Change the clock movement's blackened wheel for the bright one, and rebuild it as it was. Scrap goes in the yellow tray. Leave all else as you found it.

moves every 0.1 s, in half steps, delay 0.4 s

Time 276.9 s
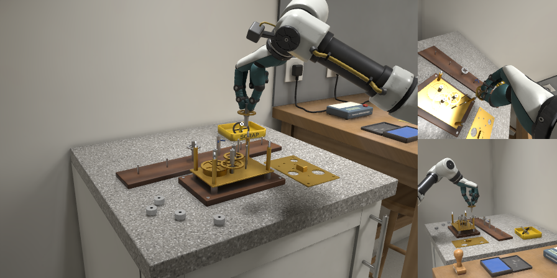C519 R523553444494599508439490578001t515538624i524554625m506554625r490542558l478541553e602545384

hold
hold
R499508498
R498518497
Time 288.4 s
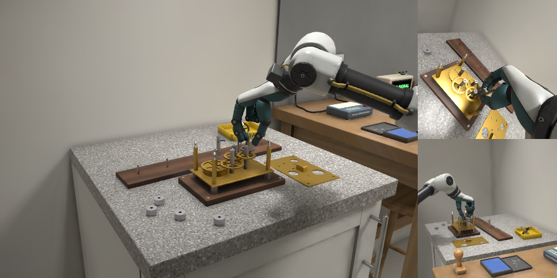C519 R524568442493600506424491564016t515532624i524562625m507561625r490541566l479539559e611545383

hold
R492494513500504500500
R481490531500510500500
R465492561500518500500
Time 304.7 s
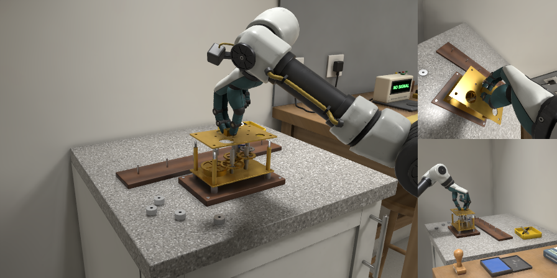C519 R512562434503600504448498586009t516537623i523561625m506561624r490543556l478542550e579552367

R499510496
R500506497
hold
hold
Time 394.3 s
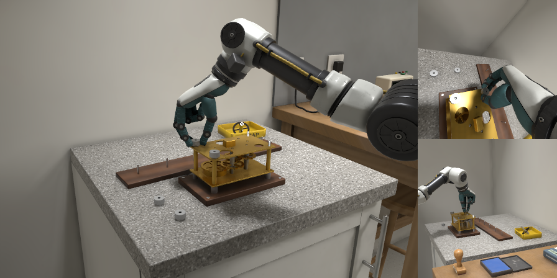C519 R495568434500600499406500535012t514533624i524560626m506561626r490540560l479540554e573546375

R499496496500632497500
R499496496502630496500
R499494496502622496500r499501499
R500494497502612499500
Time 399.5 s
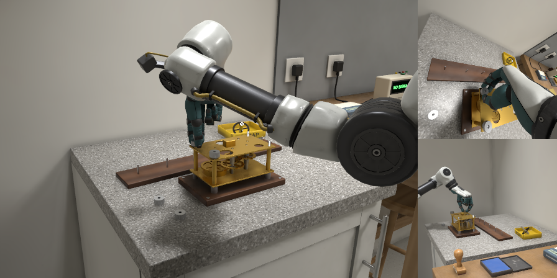C519 R495568434499600499518501598010t511534623i525560626m505557624r490542557l478541551e550538361

R502496496500538500500t506511497
Rt504513496m499495497
Rt502513496
Rt502515495m499494497
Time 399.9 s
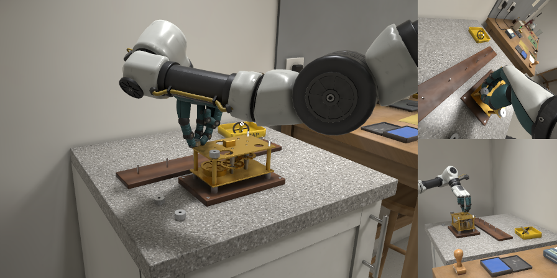C519 R495568434500600500573500568012t514533624i524560626m506559625r490543556l478542551e538523367

R502496496t501513496m500495498
Rt501506499i499496499m500498500
Rt500499500i500501500m500501500
Rt500497500i500503500m500503500
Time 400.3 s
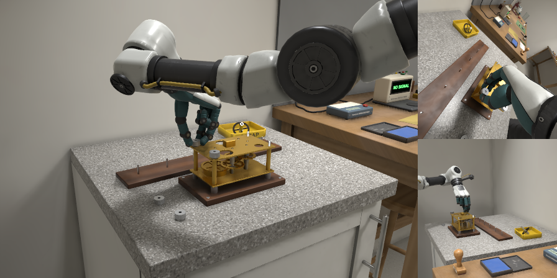C519 R494568434500600500581500559012t517533624i524560626m506559624r490543556l478542551e537520367

R502496496t500496500i500504500m500505500
Rt500494500i500508499m500507500r500498502l500499502
Rt499496500i500506499r500498506l500499503
Ri500503500r500500505l501497504
Rt498499500r500499503l501499505
Rm501500501r500500502
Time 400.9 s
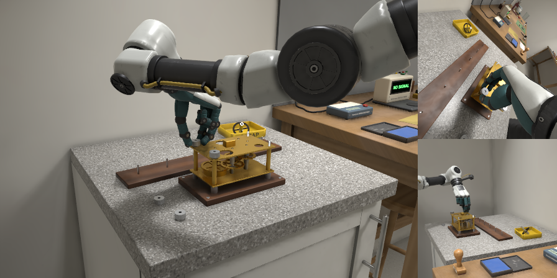C519 R495568434500600500581500559020t517529624i524564626m506563625r490543556l478541551e537520367

Rt499500500r500500502l500500503
Rr500500502
Rr500500502l500500502
Rr500500502
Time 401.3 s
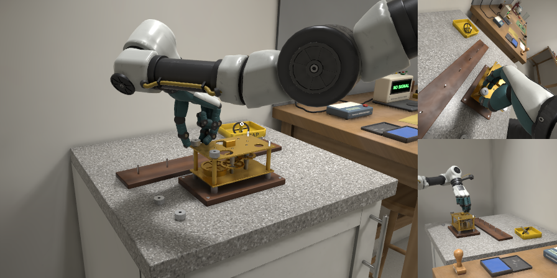C519 R495568434500600500581500559027t516526624i524568626m506568625r490541562l479539557e537520368

R500490497r500500502
R500474493500494500500
R498462487500482500500t500499500i500501500m500501500r500499501
R497470472500456500500
R496486461502434499500
R495496449502416499500
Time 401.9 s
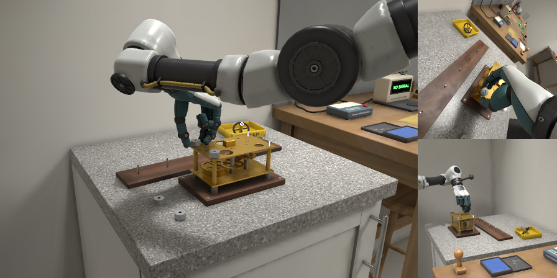C519 R495568434500600500580500559027t515526624i524568626m507567626r490541565l478539560e537520367

R494496445502406499500
R492496442500400500500
R493496443500398500500
R491496444500398500500
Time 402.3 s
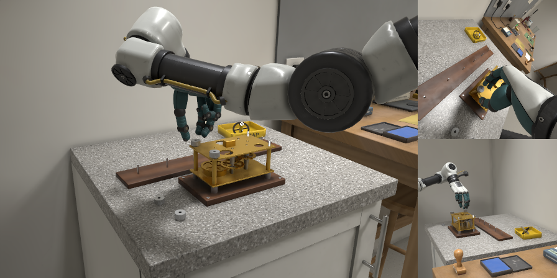C519 R494563429500600500558500581029t515525624i524569626m507568626r490540566l478539560e543533359

R491498444500398500500
R491498444500398500500
R493498443500398500500
R493504443501398502500
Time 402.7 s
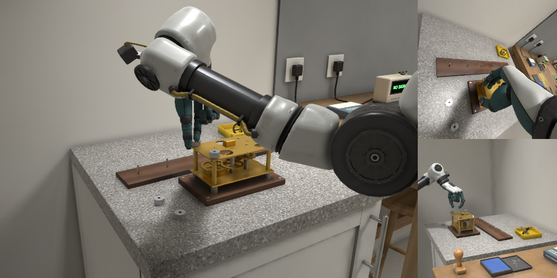C519 R492563419500600500497500600029t515525624i524569626m507568626r490540566l478539560e553546348

R490514443501400502500
R492540449500410500500
R493568458500424500500
R497580472499450498500
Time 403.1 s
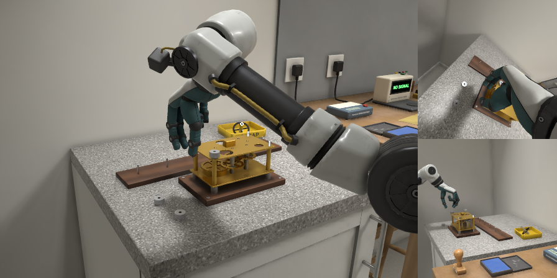C519 R491563408500600500435500576029t515525624i524569626m507568626r490540566l478539560e562551345

R499574486
R501548494
R502524496
hold
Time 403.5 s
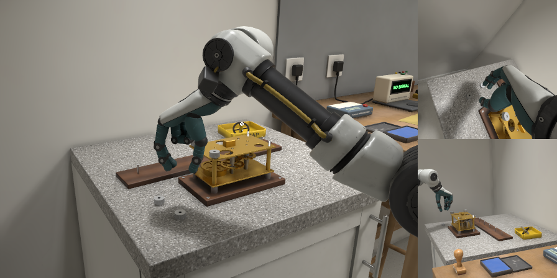C519 R489573400500600501405499530029t515525624i524569626m507568626r490540566l478539560e569555347

hold
hold
hold
R500498500
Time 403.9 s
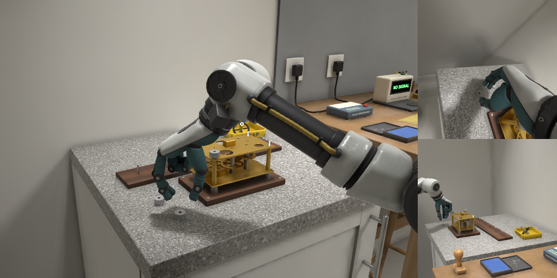C519 R489581399500600500403500525029t515525624i524569626m507568626r490540566l478539560e571555346

R498498501
hold
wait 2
R501516494500498500500
R500536493t500505500i500494500m500494500
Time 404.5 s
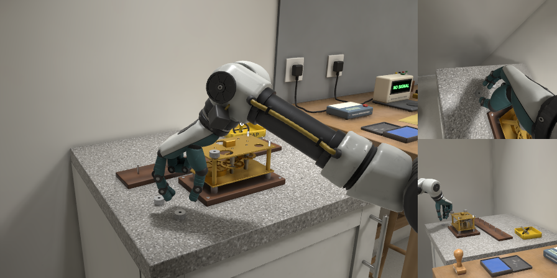C519 R489581399500600500403500525029t515525624i524569626m507568626r490540566l478539560e571555347

R500548493
R499542496t500505500i500494500m500494500
R500524497t500504500i500494500m500494500
Rt500504500i500494500m500494500
R500498497501500502500t500504500i500493499m500494499
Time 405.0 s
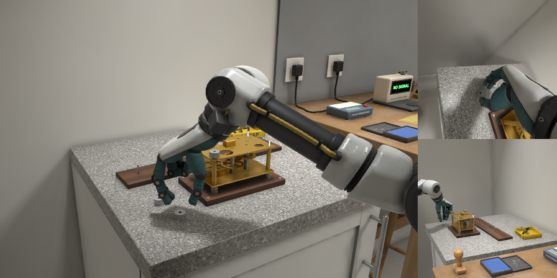C519 R489586399500600500403500524024t515527624i524566626m507565626r490540566l478539560e572556346

Rt500502499i500498499m500498499
Rt500507498i499497499m499497498r500500498l501500499
Rt501509497r500500497l501500497
Rt501509498i499496499m499496499r500500497
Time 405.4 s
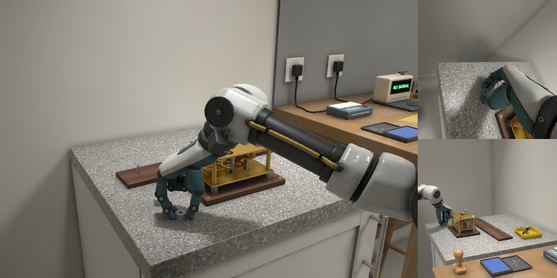C519 R489590399500600500403500524015t515530625i524559626m507559626r490540566l478539560e573556346

Rr500500497l501500497
Rm500496498r500500497
Rr500500497l500500498
hold
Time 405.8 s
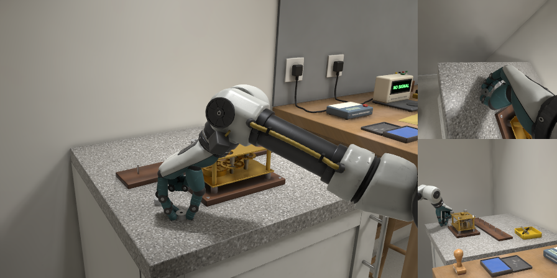C519 R489591398500600500403500524013t515531624i524559626m506559626r490540564l479539558e573556346

R502484499t500508498r500501498l500500498
R502460499
R499430498
R499410498r499501499l500501499
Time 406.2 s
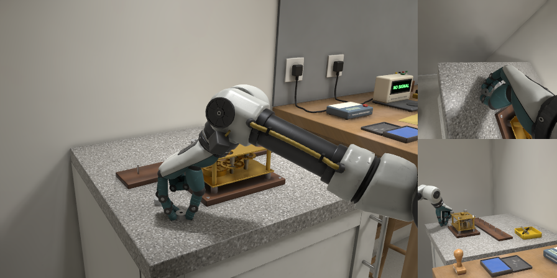C519 R489591398500600500403499524013t515531624i524559626m506559625r490540561l479539555e573556345

R506402501500496500500
R514400509500488500500
R529414519499478498500r500501499l500501499
R540438530499468498500
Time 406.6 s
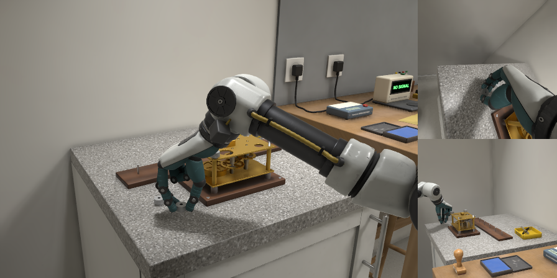C519 R489582399499600500403499524013t515531624i524559626m506559625r490541559l479539554e571555346

R550464538499460498500
R553482541500458500500
R553492538500458500500
R552496536498458501500
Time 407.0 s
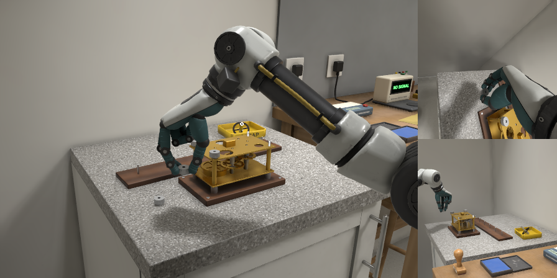C519 R492566401500600500401500515013t515531624i524559626m506559625r490542558l478541552e571553357

R550496538498458501500
R551496539498458501500
R551498539500458500500
R551498539500460500500
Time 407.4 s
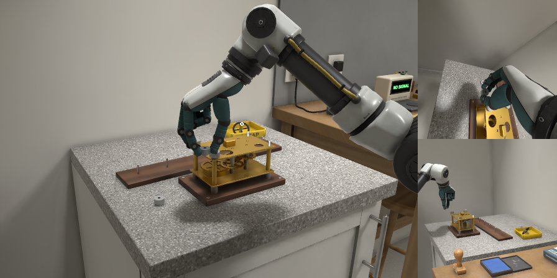C519 R502563409500600500401500487013t515531624i524559626m506559625r490542558l478541552e584549375

R551496539500458500500
R553496538500458500500
R550496538500458500500
R553498538500458500500
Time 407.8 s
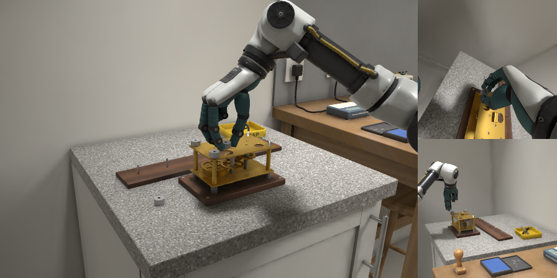C519 R511563417500600500408500460013t515531624i524559626m506559625r490542558l478541552e594541388

R550496538500458500500
R551496539500458500500
R546496536500462500500
R543496531500466500500
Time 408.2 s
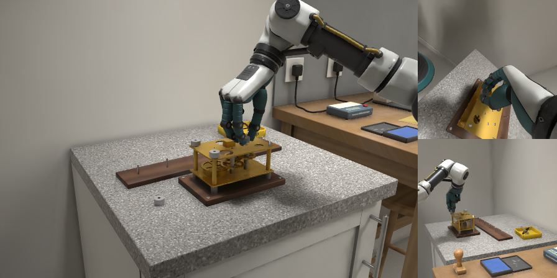C519 R521563425500600500422500437013t515531624i524559626m506559625r490542558l478541552e598534396

R531496519499476498500
R517496510i499495498m500497499
R506498501502496499500
R500496497
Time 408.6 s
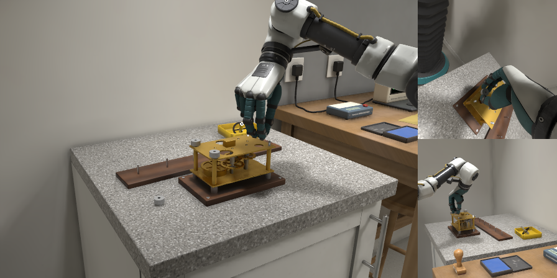C519 R530563433499600500442499419013t515531624i524559626m506559625r490542558l478541552e596529400

hold
R499498496
R499506496500498500500
R499514496502494499500
